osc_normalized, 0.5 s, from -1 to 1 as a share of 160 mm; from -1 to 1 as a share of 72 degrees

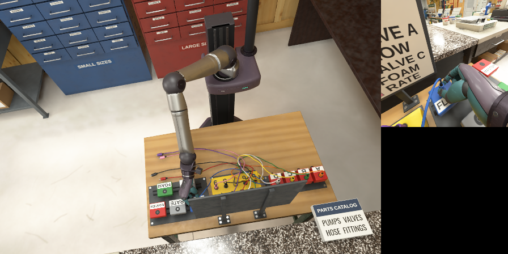R 671 -255 113, 51 40 -76, 65 -76 3, 2, tips 18 35 124, 16 60 126, 7 45 63, -10 43 56, -22 42 51. Base. Camera 1012 -174 1408, -51 -4 -86, 12 99 -12

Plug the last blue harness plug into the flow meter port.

[0.006, -0.011, 0.031, 0.000, 0.000, 0.000, 0.69, -0.008, -0.102, 0.017, -0.015, 0.107, 0.015, 0.000, -0.007, 0.030, 0.001, -0.014, 0.029, -0.003, -0.010, 0.022, 0.000, 0.000, 0.000]
